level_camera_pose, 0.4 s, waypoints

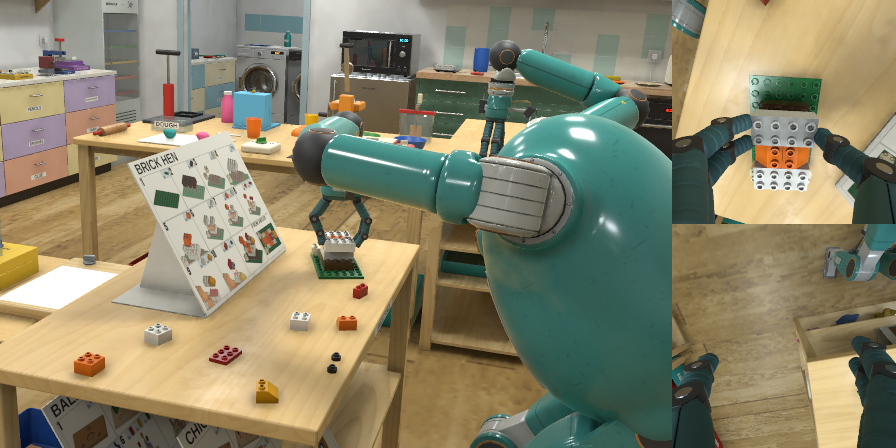R 388 307 1705, -1 100 0, -39 -1 -92, 126, tips 0 -75 146, 12 74 147, -12 74 147. L 31 458 1482, 0 100 0, -99 0 -14, 58, tips 0 37 145, 12 -37 146, -12 -37 146. Base. Camera 1251, 1 28 96, 100 -5 0
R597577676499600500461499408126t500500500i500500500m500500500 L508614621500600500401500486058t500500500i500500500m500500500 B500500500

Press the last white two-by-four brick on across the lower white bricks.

L508616621500600498401500486043t500475493i500521496m500520496
